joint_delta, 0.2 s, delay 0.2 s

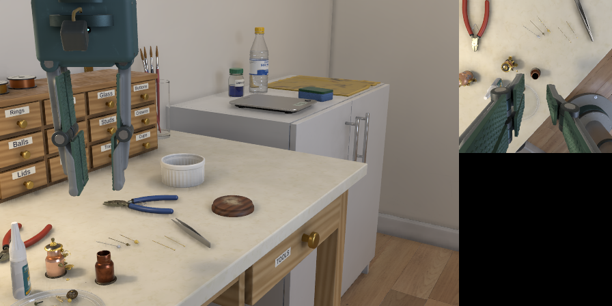R joints -33 37 138 0 90 41, 725 447 154, 0 0 -100, -14 -99 0, 36. Torso joints 191. Camera 67 421 363, 94 -20 -28, -21 -98 0

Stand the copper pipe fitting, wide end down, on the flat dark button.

done
